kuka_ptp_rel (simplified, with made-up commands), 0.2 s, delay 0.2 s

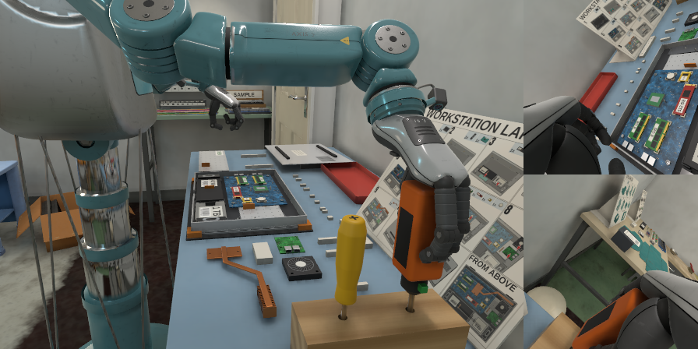R joints 44 39 -25 53 8 -84 85, 504 -585 161, 0 -1 -100, 1 -100 1, 36, tips 15 20 124, 20 71 126, 4 71 125. L joints 3 35 -36 132 14 -75 26, 331 137 154, 0 0 -100, -91 42 0, 11, tips 18 -28 106, 17 -65 107, 6 -44 74. Torso joints 465. Base. Camera 267 -908 348, 15 94 -30, 99 -16 0

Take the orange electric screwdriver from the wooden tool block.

R: PTP_REL {A1 1.18, A2 1.37, A3 0.82, A4 3.51, A5 0.54, A6 -4.08, A7 -1.59}
R: GRIP(21.0)
L: GRIP(11.8)
